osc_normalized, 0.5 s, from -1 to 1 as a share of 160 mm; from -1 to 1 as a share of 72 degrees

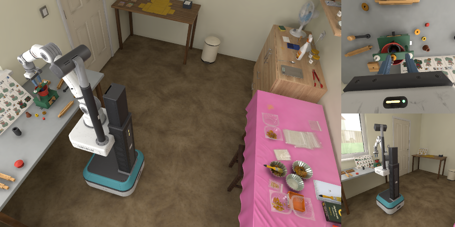R 581 -116 240, 0 0 -100, 0 100 0, 36. Base. Camera -667 831 1441, 12 -63 -77, -96 -27 7

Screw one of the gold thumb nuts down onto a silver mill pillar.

[-0.158, 0.500, -0.512, 0.000, 0.000, 0.000, 0.34, 0.000, 0.000, 0.000]
